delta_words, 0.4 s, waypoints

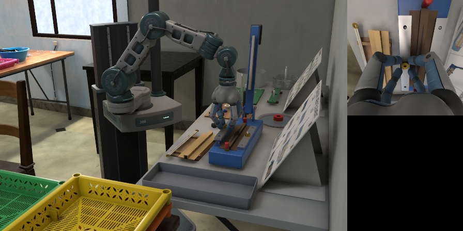R 188 512 1337, 0 100 0, 37 0 -93, 28, tips 0 -24 156, 24 0 156, 0 24 156, -24 0 156. Base. Camera 613, -1 33 94, 100 2 0

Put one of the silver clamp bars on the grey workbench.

R left 13 up 34 away 38 ccw 11 close 15t500509495i485500493m500485493r516500492 B500500500
